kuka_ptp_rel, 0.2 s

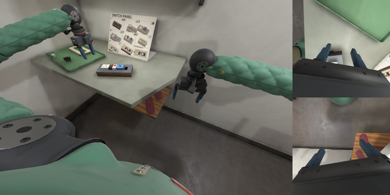R joints 85 34 -81 130 -89 97 -96, 530 -12 807, -2 -1 -100, -21 98 0, 110. L joints 60 92 -47 111 95 -101 -69, 569 659 898, 0 0 -100, 100 3 0, 64. Torso joints 440. Base. Camera 130 37 1197, 61 28 -74, 41 -91 0

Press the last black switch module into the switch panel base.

L: PTP_REL {A1 -1.11, A2 1.93, A3 -0.25, A4 -5.16, A5 -0.07, A6 0.97, A7 -13.55}
